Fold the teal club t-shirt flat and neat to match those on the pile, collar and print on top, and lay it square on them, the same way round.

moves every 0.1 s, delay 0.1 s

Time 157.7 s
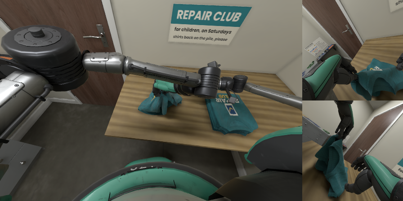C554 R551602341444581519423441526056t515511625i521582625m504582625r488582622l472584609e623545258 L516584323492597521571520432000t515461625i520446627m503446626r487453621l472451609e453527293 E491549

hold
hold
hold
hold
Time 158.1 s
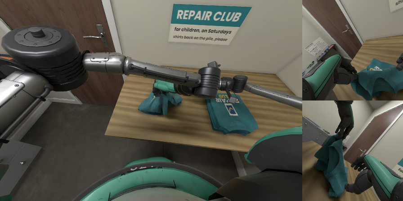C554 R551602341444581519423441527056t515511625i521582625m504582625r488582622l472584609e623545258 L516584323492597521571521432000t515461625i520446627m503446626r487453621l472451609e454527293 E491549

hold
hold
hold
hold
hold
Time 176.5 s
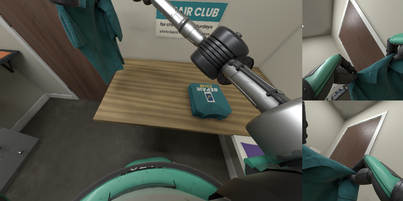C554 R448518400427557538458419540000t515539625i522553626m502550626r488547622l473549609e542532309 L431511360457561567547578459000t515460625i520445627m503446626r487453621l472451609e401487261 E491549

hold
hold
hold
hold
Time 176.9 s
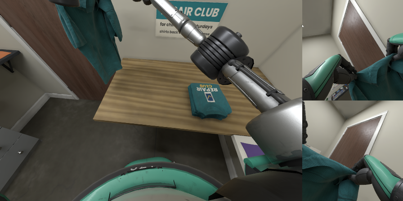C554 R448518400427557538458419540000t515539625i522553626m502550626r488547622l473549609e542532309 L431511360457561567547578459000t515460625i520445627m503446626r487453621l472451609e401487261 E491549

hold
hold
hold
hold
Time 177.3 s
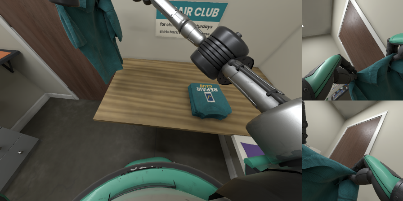C554 R448518400427557538458419540000t515539625i522553626m502550626r488547622l473549609e542532309 L431511360457561567547578459000t515460625i520445627m503446626r487453621l472451609e401487261 E491549

hold
hold
hold
hold
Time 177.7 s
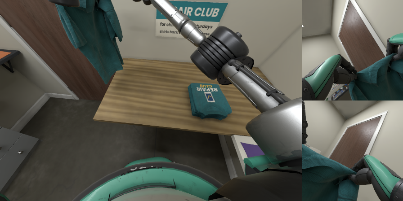C554 R448518400427557538458419540000t515539625i522553626m502550626r488547622l473549609e542532309 L431511360457561567547578459000t515460625i520445627m503446626r487453621l472451609e401487261 E491549

hold
hold
hold
hold
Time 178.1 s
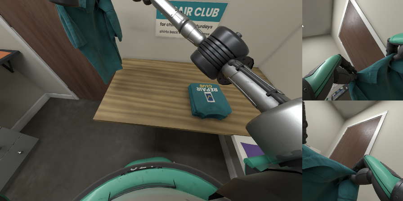C554 R448518400427557538458419540000t515539625i522553626m502550626r488547622l473549609e542532309 L431511360457561567547578459000t515460625i520445627m503446626r487453621l472451609e401487261 E491549

hold
hold
hold
hold
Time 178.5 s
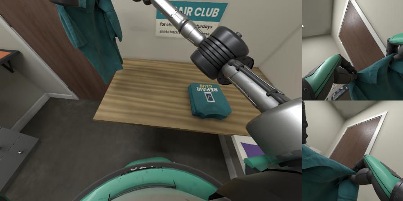C554 R448518400427557538458419540000t515539625i522553626m502550626r488547622l473549609e542532309 L431511360457561567547578459000t515460625i520445627m503446626r487453621l472451609e401487261 E491549

hold
R504504498499500500500 L504504498
R509509496499500499500 L509509497499500499500
R513513495 L513513496498501499500
R514514495499500499500 L514513495498501499500
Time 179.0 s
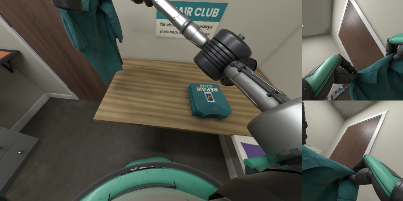C554 R450521399428558538457419541000t515539625i522553626m502550626r488547622l473549609e545534309 L434514360458562566548577458000t515460625i520445627m503446626r487453621l472451609e401487261 E491549

R515515495499500499500e524506501 L515515494498500499500
R515517493499499498500 L516517493498500498500
R517518493499499498500 L517519493498500498500e509500509
R518520491498499498500 L518520492498501498500e509501509
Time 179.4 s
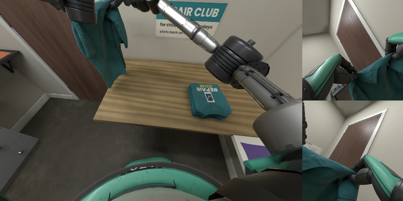C554 R456527397428559537456421542000t515539625i522553626m502550626r488547622l473549609e554537309 L440520357459564565549575456000t515460625i520445627m503446626r487453621l472451609e403488265 E491549

R520521491498500497500 L519521491498501498500e510502510
R520522490498499497500 L520522490497501498500e510504511
R521523489498499497500 L520523489497501498500e511505512
R521525488498499497500 L521525489497501498500e512506513
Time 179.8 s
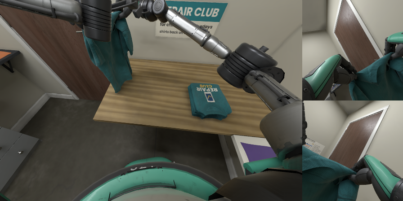C554 R464536393430563535453423544000t515539625i522553626m502550626r488547622l473549609e565540308 L447529354462568563550572453000t515460625i520445627m503446626r487453621l472451609e407489268 E491549

R523526487498499496500 L523526487497501498500e513506514
R523527486497499496500 L524527486497501498500e514508515
R524527485497499496500 L524527485497501498500e515508515
R525529484497499496500 L524529485496501498500e516510516
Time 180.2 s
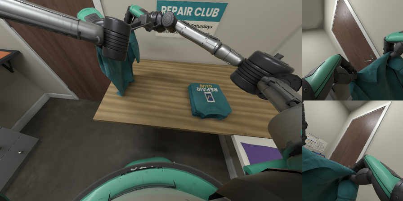C554 R473547388433567532449427546000t515539625i522553626m502550626r488547622l473549609e576544305 L457540348465571561552569450000t515460625i520445627m503446626r487453621l472451609e412491274 E491549

R526530484497499496500 L525530484496501497500e517511516
R526530483497499495500 L526530483497502497500e519510515
R526531482497499495500 L526531482497502497500e525505513
R527530482497499495500 L527531482496502497500e527504512
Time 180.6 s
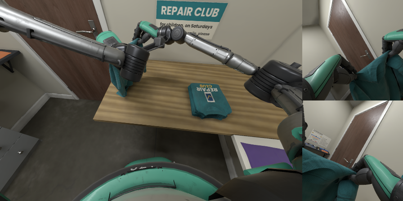C554 R483559381437572529444432548000t515539625i522553626m502550626r488547622l473549609e587547300 L467552342469575558553565445000t515460625i520446627m503446626r487453621l472451609e419496280 E491549

R528531481497499495500 L527531481496502497500e526509513
R528531480497499495500 L528531480496502497500
R528530479496499495500 L528530479496502497500
R528530477496498495500 L528530478495503497500
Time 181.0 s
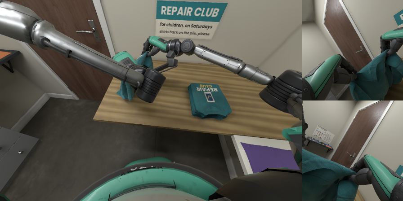C554 R494572373442577526440438550000t515539625i522553626m502550626r488547622l473549609e597549293 L478565334474579555554560441000t515460625i520446627m503446626r487453621l472451609e429499285 E491549

R528530476496498494500 L527530477495503497500
R528530476496499494500 L527529477495503497500e524518509
R528529477496499494500 L528529477495503497500e524522509
R528529478496499495500 L528529478495503497500e522528508
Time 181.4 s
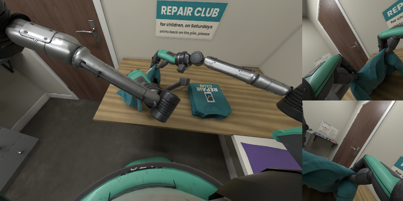C554 R506584364448583520434446552000t515539625i522553626m502550626r488547622l473549609e606550285 L489577324479583551554553435000t515460625i520446627m503446626r487453621l472451609e439507290 E491549

R528528480496499495500 L528529480495503497500
R528529482496499494500 L528529483496503497500
R528530484497499494500 L530531484496503497500
R527527488497499495500 L529529486496502497500
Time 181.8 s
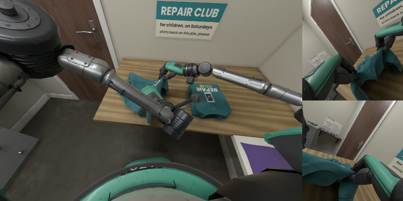C554 R518596356454587515430453554000t515539625i522553626m502550626r488547622l473549609e612551277 L501590316484587546553547430000t515460625i520446627m503446626r487453621l472451609e448519293 E491549

R518517492 L519518491
R508506497 L507507496499501499500
hold
R499500500499500499500
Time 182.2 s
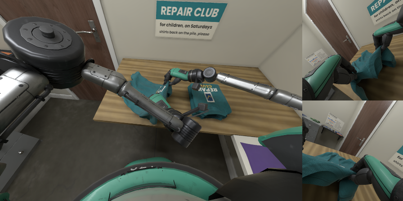C554 R524602353456589513428457554000t515539625i522553626m502550626r488547622l473549609e614551272 L507596313487589544553544427000t515460625i520446627m503446626r487453621l472451609e455525293 E491549

hold
hold
hold
hold
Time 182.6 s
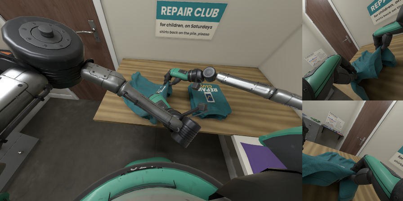C554 R524603353457589512428458555000t515539625i522553626m502550626r488547622l473549609e615551273 L507596313487589544553544427000t515460625i520446627m503446626r487453621l472451609e455525293 E491549

hold
R511510498500499498500 L513511496499501499500e510516499
R523521495499499496500 L527522492497501499500e517530498
R530527495497499495500 L534529492496502498500e521541495
R528524498497499495500 L533528496496502498500e517540493
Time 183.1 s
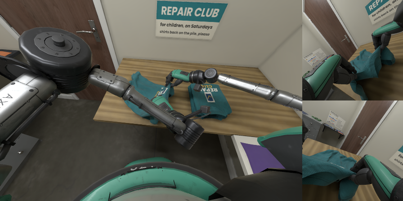C554 R528606352459591512426460554000t515539625i522553626m502550626r488547622l473549609e616551271 L513600311488590543553542426000t515460625i520446627m503446626r487453621l472451609e458531293 E491549

R526522503496499495500 L530528502496502497500e513538492
R525521507496499494500 L529527507496502497500e512537490
R524518513496499494500 L529525512496502497500e511536488
R522515517497499494500 L529523514497501497500e512533486
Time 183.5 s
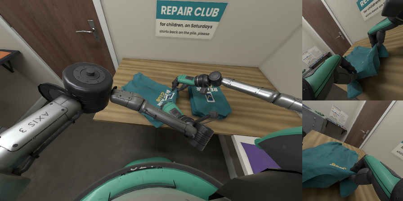C554 R539615352465594507423468555000t515539625i522553626m502550626r488547622l473549609e616552270 L525611311491592538553536423000t515460625i520446627m503446626r487453621l472451609e464546290 E491549

R514513517497499495500 L522521514497500497500e509528487
R507510516497499496500 L514517513497500497500e505523489
R499507517498500497500 L505513515498499498500e499518492
R496506519499500497500 L499510518498498498500e497516493
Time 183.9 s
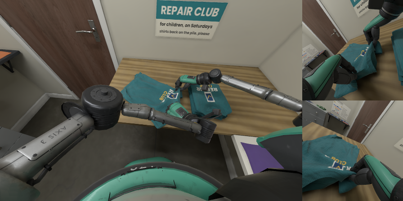C554 R545621358472596502420475555000t515539625i522553626m502550626r488547622l473549609e612555274 L534619316494594533553531421000t515460625i520446627m503446626r487453621l472451609e468557284 E491549

R493505522 L496509521498497498500e496514495
R493504523500500498500 L495507523e495512495
R492503523 L495505523499498498500e496511495
R493501521500500499500 L494503520e496509496
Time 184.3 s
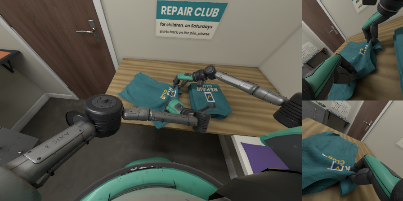C554 R544624366474597501420478555000t515539625i522553626m502550626r488547622l473549609e605558281 L534623324495595530557527422000t515460625i520446627m503446626r487453621l472451609e467563282 E491549

R496501513 L495502513499499499500e497506498
hold
hold
hold
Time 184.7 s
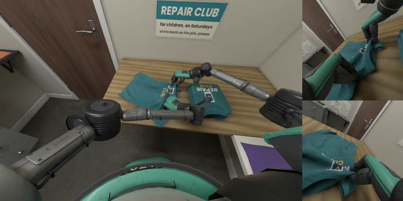C554 R542624372475597500419479555000t515539625i522553626m502550626r488547622l473549609e600559286 L532624330496596528558525423000t515460625i520446627m503446626r487453621l472451609e466566281 E491549

R500499500
hold
R501500500 L501500499
R503500499 L504500498e503504497
R505500498 L508500496501501500500e505506494
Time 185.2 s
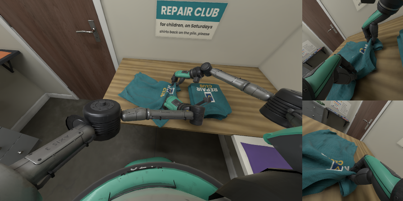C554 R542624372475597501419479555000t515539625i522553626m502550626r488547622l473549609e600559285 L532624329496596529558526423000t515460625i520446627m503446626r487453621l472451609e466566281 E491549

R507500497 L510499496501502500500e506506493
R507499497 L510499496e506505494
R506500497 L509500496500502500500e506505494
R503500498 L506500497e504505496
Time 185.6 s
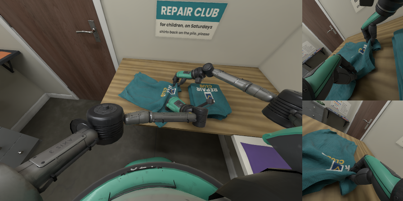C554 R544624371475597501419479555000t515539625i522553626m502550626r488547622l473549609e602559284 L536624328497595530557526422000t515460625i520446627m503446626r487453621l472451609e469568278 E491549

hold
hold
L500500500
hold
R501499500t503533484i497480491l500501500 Li499521491r500499500
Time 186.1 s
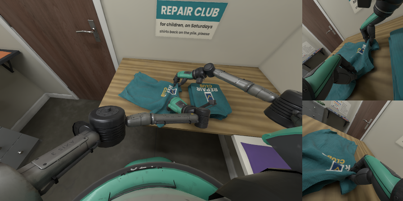C554 R545624371475597501419479555000t515539625i522553626m502550626r488547622l473549609e603558284 L537624327497596529556526421000t515460625i520446627m503446626r487453621l472451609e470569277 E491549

Rt502522490i498489495m502498497r499506501l499505500 Lt503479490i500512495m501503497r500493501l498494501
R501498501499500500500t500499497i499507499m501512500r499518501l498514501 L500499500t501502498i501494499m501490499r499484502l498482501e499504497
R500498500t499481500i499516500m501518501r499522501l499525500 Lt500519500i500482499m501482500r499477502l500476500e498506496
R500498500t500478500i500519499m501521500r500519499l501520500 L499499500t500522500m500485500r500478500
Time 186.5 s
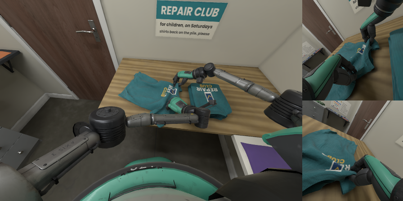C554 R546624371475597500419479555002t515540624i521557626m503557625r487558623l471558610e602558284 L537624327497596529556526421003t516460624i521443626m504440625r487442623l470440610e470570277 E491549

R499498499t500481500i500516499m501513499r501510499 L499498500i500485499m500489500r501488499
Rt500493499i500507499m501506499r501505499l501505499 Lt500507500i500495500m500496500l501496499
R500498500t500499500i500501500 L500498500t500501500r501500499
R500498500 L500498500
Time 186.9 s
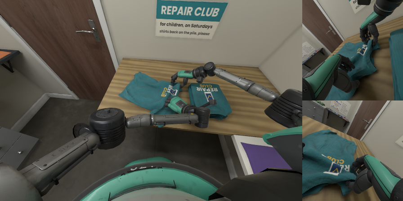C554 R545623371475597500419479555039t515519624i521574625m504573625r487573622l473575609e603558284 L537624327497596529556526421039t515481625i521426625m504427625r487426622l472425609e469570276 E491549

Ll500499500
R500498500 L500498500
R500495500 L500495500500501500500e498502498
R500492500501501500500 L500491500e497503498
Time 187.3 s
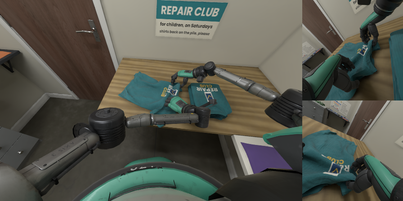C554 R545622371475597500419479555038t515520624i521573625m504573625r487574622l472576609e603558284 L537623327497596529556526421039t515480625i521427626m504426626r488427622l472424609e469570276 E491549

R500489499 L500488499499502500500e497503499
R500488499501501499500 L500487499499502501500e497502500
R500486500 L500485500499503501500
R499486500500501499500 L500485500500503501500
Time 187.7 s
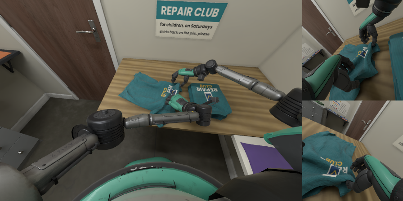C554 R546618371476597501420479556038t515520624i521573625m504573625r487574622l472576609e604556283 L537618327497596528553526419039t515480625i521427626m504426626r488427622l472424609e468572276 E491549

R499486499501502499500 L500485500500503501500
R499486499501502499500 L500486500499503502500
R500486499501504499500 L497486501499505502500
R500487499500506499500e508488496 L494486503499508501500
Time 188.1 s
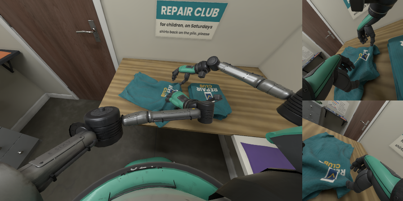C554 R545613371477597503421480558038t515520624i521573625m504573625r487574622l472576609e607553282 L537613327496596528549526417039t515480625i521427626m504426626r488427622l472424609e466570278 E491549

R500487496500510499500 L487486506500510501500
R499488493500512499500 L480485509500511501500
R500488489500513499500 L472485512500512502500
R500488487500513499500 L466486515499512502500e453491511
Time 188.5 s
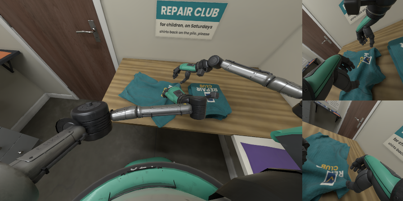C554 R545608369480598506430481568038t515520624i521573625m504573625r487574622l472576609e611548279 L531607330499596528537526411039t515480625i521427626m504426626r488427622l472424609e457569281 E491549

R500489483500514499500 L461487518499512501500e448489508
R499490481500515499500 L458489519499512501500e446488504
R498492480499515499500 L458491519500513501500
R498493479499515499500 L459494518500513502500
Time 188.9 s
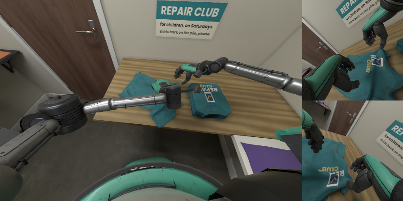C554 R546604362483598510444482581038t515520624i521573625m504573625r487574622l472576609e616543273 L516602338501596527520526406039t515480625i521427626m504426626r488427622l472424609e438565284 E491549

R498495479499515499500 L461496518499513502500
R498497480499516499500 L463499517499512501500
R497500481499518498500 L464501516499512501500e460488488
R495501480499520498500 L464502515499511501500e464486488
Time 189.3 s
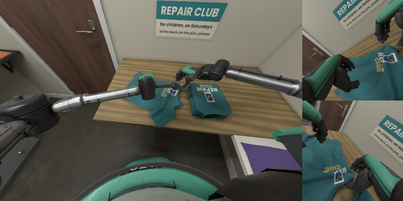C554 R545602354487598512462484591038t515520624i521573625m504573625r487574622l472576609e619541268 L501602345504597526503526403039t515480625i521427626m504426626r488427622l472424609e419561282 E491549

R494502479499520498500 L465502515499511501500
R493503479499520498500 L466504515499511501500
R492505479499519498500 L467505514499511501500
R491506479499518498500 L467506514499510501500
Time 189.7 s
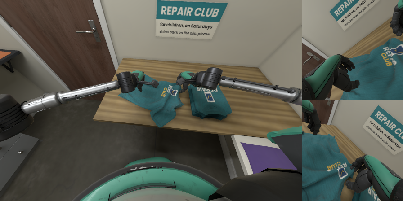C554 R543603346494599514488485598038t515520624i521573625m504573625r487574622l472576609e619542268 L487603351506597524487524404039t515480625i521427626m504426626r488427622l472424609e405556276 E491549

R491506479499517498500 L469506513499509501500
R491506479499516499500 L470506513499509501500
R491507480499515499500e488512514 L472507511499509501500e486489492
R491507481499514499500 L474508511499508501500e489489494
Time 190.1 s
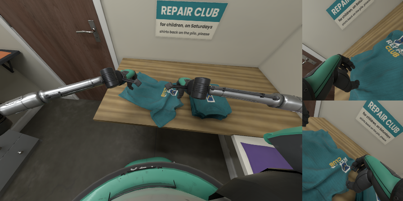C554 R540606338499599514511486598038t515520624i521573625m504573625r487574622l472576609e616548272 L475606356507597521474522406039t515480625i521427626m504426626r488427622l472424609e397553271 E491549

R492507483499512498500 L477508509500507501500
R493507484499511498500 L479507509500506501500
R494507486499509499500 L482507507500505501500
R495505489499508499500 L484505507500504500500
